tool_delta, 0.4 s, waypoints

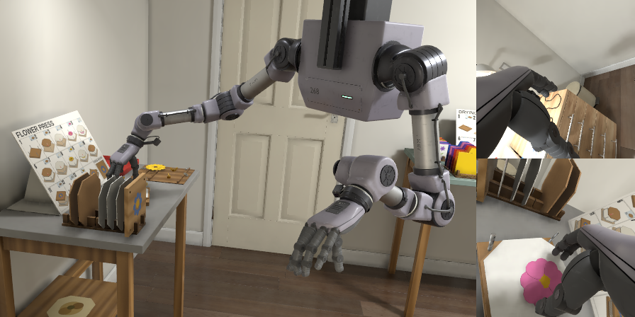R -376 546 1506, 1 100 0, -61 0 -79, 76, tips 15 2 124, 25 92 126, 5 94 125, -11 40 66, -27 37 59. L 182 426 762, -9 96 -28, 84 22 49, 96, tips 15 12 123, 26 -105 124, 5 -106 125, -16 -106 122, -40 -102 103. Base. Camera 606, 2 28 96, 100 -6 0

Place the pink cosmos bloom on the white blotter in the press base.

R498500505500500501498t500501500i500499500m500498500r500500500l500500500 L500500500 B500500500
